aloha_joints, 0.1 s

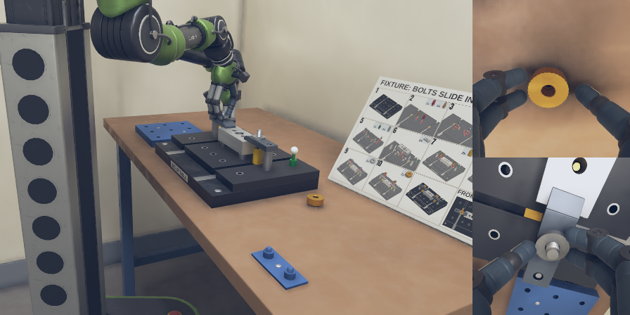R joints -65 -1 96 -12 -57 -161, 285 172 130, 0 0 -100, -65 -76 1, 27, tips 0 -23 145, 12 21 146, -12 21 147. L joints 25 -16 92 -41 -66 -97, 307 401 24, 0 0 -100, -7 100 0, 45, tips 0 32 145, 12 -30 147, -12 -30 147. Torso joints 795. Base. Camera 250 -1009 413, 6 94 -33, 100 -5 5
[0.440, -0.284, 1.612, -0.718, -1.149, -1.690, 0.36, 0.000, 0.032, 0.145, 0.012, -0.030, 0.147, -0.012, -0.030, 0.147, -1.133, -0.021, 1.680, -0.206, -0.994, -2.815, 0.21, 0.000, -0.023, 0.145, 0.012, 0.021, 0.146, -0.012, 0.021, 0.147, 0.795, 0.000, 0.000, 0.000]

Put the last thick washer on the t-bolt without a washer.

[0.439, -0.282, 1.601, -0.721, -1.142, -1.682, 0.34, 0.000, 0.031, 0.145, 0.012, -0.028, 0.146, -0.012, -0.029, 0.147, -1.133, -0.023, 1.713, -0.202, -1.024, -2.822, 0.30, 0.000, -0.029, 0.145, 0.012, 0.029, 0.147, -0.012, 0.028, 0.147, 0.795, 0.000, 0.000, 0.000]
